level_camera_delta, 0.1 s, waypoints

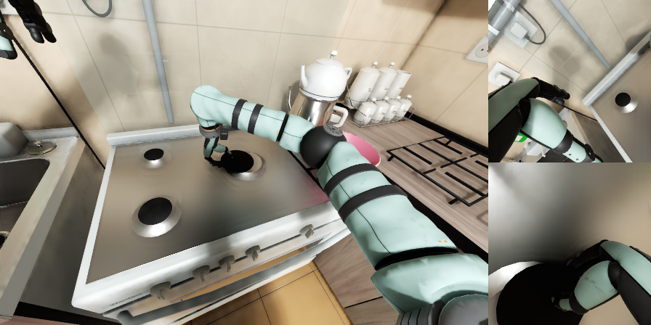R -21 377 412, 68 71 18, -71 70 -10, 25, tips 12 21 104, 18 59 106, 4 59 105. L -264 56 256, 0 100 -1, 37 0 -93, 81, tips 13 10 103, 18 -89 104, 3 -90 105. Camera 402, 7 68 73, 100 -10 0

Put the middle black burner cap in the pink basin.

R503500503500500499496t500503500i500499500m500502500 L500500501500500500500
